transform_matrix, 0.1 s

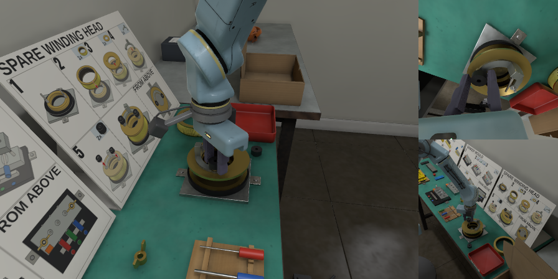R 434 -282 854, 0 1 -100, 68 -74 -1, 31. Camera 370 122 1171, 13 -82 -56, -99 -16 -1
matrix: 0.736 0.677 -0.002 0.434 0.677 -0.736 0.006 -0.282 0.003 -0.006 -1.000 0.854; gripper: 0.031

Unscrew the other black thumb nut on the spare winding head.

matrix: 0.968 0.252 -0.004 0.427 0.252 -0.968 0.013 -0.286 -0.001 -0.013 -1.000 0.854
